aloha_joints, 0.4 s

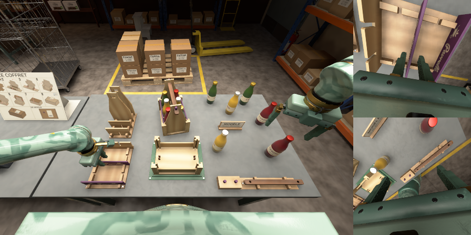R joints 112 78 -116 120 -120 98 -141, 359 -377 309, 0 0 -100, -48 -88 0, 110. L joints 57 64 -96 105 81 -68 -22, 340 344 74, 0 -1 -100, -100 0 0, 28. Torso joints 461. Base. Head 0 52. Camera 106 0 692, 62 0 -78, 0 -100 0
[0.993, 1.121, -1.678, 1.833, 1.408, -1.191, -0.378, 0.25, 1.954, 1.363, -2.031, 2.088, -2.091, 1.714, -2.460, 1.00, 0.461, 0.000, 0.000, 0.000, 0.000, 0.900]

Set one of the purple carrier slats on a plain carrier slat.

[0.985, 1.120, -1.679, 1.814, 1.402, -1.175, -0.395, 0.25, 1.954, 1.362, -2.031, 2.088, -2.092, 1.714, -2.459, 1.00, 0.461, 0.000, 0.000, 0.000, 0.000, 0.900]
